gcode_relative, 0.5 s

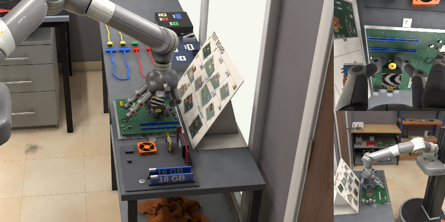R 678 137 56, 0 0 -100, -100 8 0, 21, tips 0 -21 175, 30 122 159, 0 24 178, -30 124 157. Camera 272 -1519 1106, 21 83 -52, 97 -23 3

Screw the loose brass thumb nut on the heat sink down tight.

G91 G1 X0.1 Y23.0 Z0.1 A0.0 B0.0 C0.0 S12.8
M100 (thumb) 0.0 -4.5 0.4
M100 (middle) 0.0 -1.5 -1.0
